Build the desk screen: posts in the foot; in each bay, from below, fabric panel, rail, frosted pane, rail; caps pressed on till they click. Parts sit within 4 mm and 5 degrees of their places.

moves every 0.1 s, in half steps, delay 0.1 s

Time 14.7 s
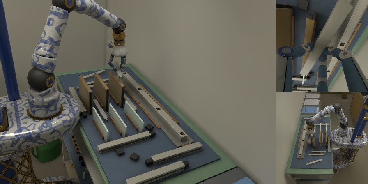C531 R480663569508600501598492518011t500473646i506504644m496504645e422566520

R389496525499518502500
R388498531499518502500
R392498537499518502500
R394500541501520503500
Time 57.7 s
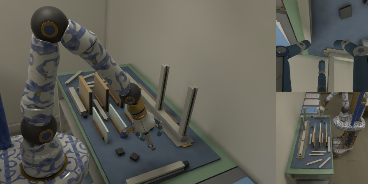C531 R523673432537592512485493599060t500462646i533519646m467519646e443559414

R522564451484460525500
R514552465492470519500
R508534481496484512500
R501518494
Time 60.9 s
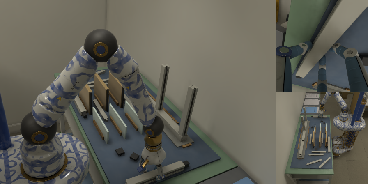C531 R528702420513599507455500589032t500467647i516510647m483510647e474573420

Ri494496499
Rm506496499
Ri495496500m506495499
Ri495496500
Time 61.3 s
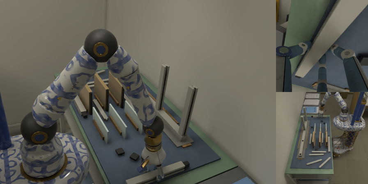C531 R528702420513599507455500589026t500466647i512508647m488509648e474573420

Rt500501500i495496499m506495499
Ri494495499m506495499
Ri494495499m506495499
Rt500512497i487491492m513491491
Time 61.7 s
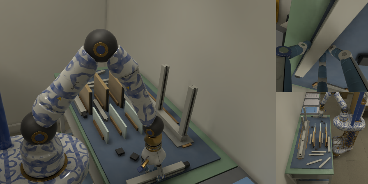C531 R528702420513599507455500589021t500465647i508506648m492506648e474573420

Rt500525490i474483477m526483477
Rt500536483i465478462m535478462
Rt500535483i466479463
R500490500m535479463
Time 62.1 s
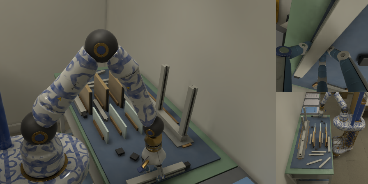C531 R528702420513599507455500589015t500467646i504505646m494505646e474573420

R500478500
R499460502498500499500
R498440504496498495500
R497420510492496489500
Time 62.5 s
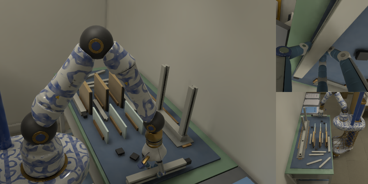C531 R528695420514599506455501589015t500468646i504505646m494505646e470570420

R496406516492494482500
R495402527492492473500
R494400537495488463500
R491406550507492461500
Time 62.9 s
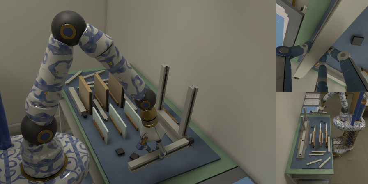C531 R527675425530595502451514586015t500468646i504505646m494505646e451562419

R491410559522502464500
R493416564536512471500
R492420570548518478500
R492422575552520483500e458502443
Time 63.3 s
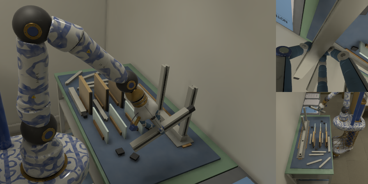C531 R527655439554582517458508590015t500468646i504505646m495505646e432557405

R490424578554518488500e469504452
R491430581557514494500e483504459
R491434581558512497500
R491438579558512502500
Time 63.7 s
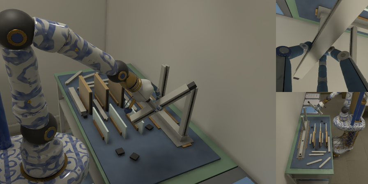C531 R525639457563566541470472591015t500468646i504505646m495505646e425557395

R492442575557514508500
R493448573554518513500
R494450571555522516500
R492452570556524519500
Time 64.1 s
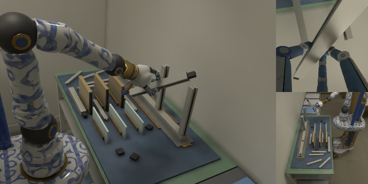C531 R524626474566549557485435575015t500468646i504505646m494505646e427558391

R492454570555524520500
R494456571554522522500
R492456575554522522500
R492454575554522522500
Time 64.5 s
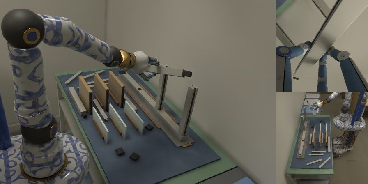C531 R522616491570536562509410542015t500468646i504505646m494505646e429557397

R491456577553520524500
R489456580552520526500
R491456581552520526500
R491456584552520526500
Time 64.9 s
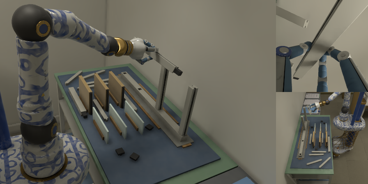C531 R521607506574526562529405505015t500468646i504505646m494505646e431557408

R490454586552520526500
R489454587552518526500i467478464
R491454588554518527500
R491466588549518526500e494520579
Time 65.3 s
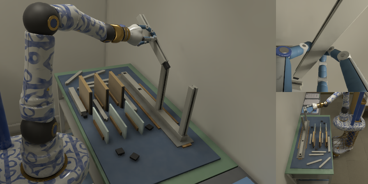C531 R519596528580517558547423458015t500468646i504505646m494505646e432558422

R491480584546518525500
R491502577542516523500
R494528567537514520500
R497556557530512516500
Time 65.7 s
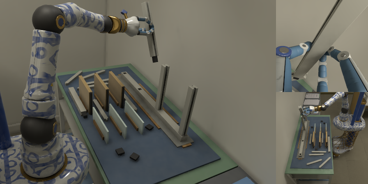C531 R517594546584515551552452429015t500468646i504505646m494505647e431564440

R496578550525510513500
R496592546523508512500
R496600541521508511500
R496602541520508513500
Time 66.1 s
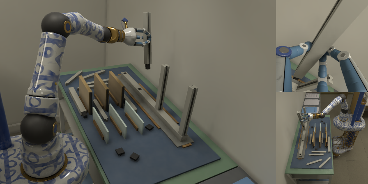C531 R517610556587515548550471418015t500468646i504505646m494505647e432573456

R496602541520508513500e498562567
R496598541518508512500
R495594538517508511500
R497582530516508509500
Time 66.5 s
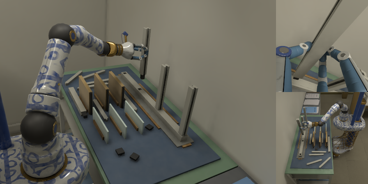C531 R516635566589517543545490411015t500468646i504505646m494505647e432586470

R497566523512504507500
R496546516507502504500
R498530508505502503500
R498514504
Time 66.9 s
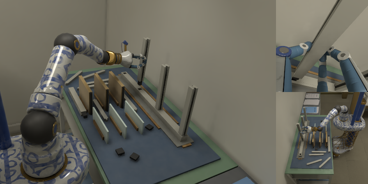C531 R516649571590517541542500409015t500468646i504505646m494505647e433598478

R500502500
hold
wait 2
R500500500
R499504502500500496500
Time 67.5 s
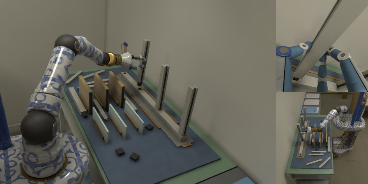C531 R516650571590517541542500409015t500468646i504505646m494505647e433599479

R499508502
R498508499500500496500
R499506497498500495500
R498508499498498495500
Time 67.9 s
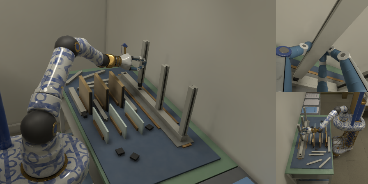C531 R516652571590515541542499409015t500468646i504505646m494505647e433601480

R500508500
R501508498
R501508498
R500508500
